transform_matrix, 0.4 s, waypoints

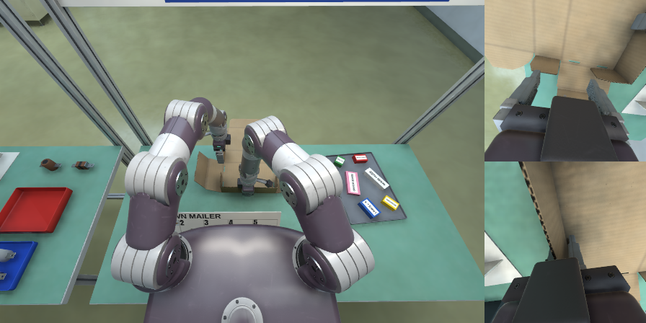R 381 -25 15, 1 0 -100, 100 -2 1, 16. L 539 97 118, 1 1 -100, -100 2 -1, 94. Base. Head 0 58. Camera 8 0 884, 53 0 -85, 0 -100 0
right matrix: 0.021 1.000 0.011 0.381 1.000 -0.021 0.001 -0.025 0.001 0.011 -1.000 0.015; gripper: 0.016
left matrix: -0.022 -1.000 0.006 0.539 -1.000 0.022 0.006 0.097 -0.006 -0.006 -1.000 0.118; gripper: 0.094
base: 0.000 0.000 0.000
head: 0.001 1.013

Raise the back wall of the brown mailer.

right matrix: 0.021 1.000 0.000 0.382 1.000 -0.021 0.001 -0.025 0.001 -0.001 -1.000 0.005
left matrix: -0.021 -0.999 0.038 0.589 -1.000 0.022 0.006 0.097 -0.006 -0.038 -0.999 0.081
head: 0.001 1.011
